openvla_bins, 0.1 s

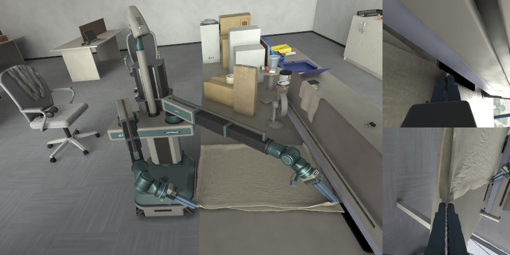R 8 339 1006, 87 46 16, 48 -75 -45, 3. L 590 298 955, 65 72 -23, 14 -40 -90, 4. Camera 848, -10 -84 -53

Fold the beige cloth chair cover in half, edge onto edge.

129 129 128 128 128 128 0 127 128 128 128 128 128 13
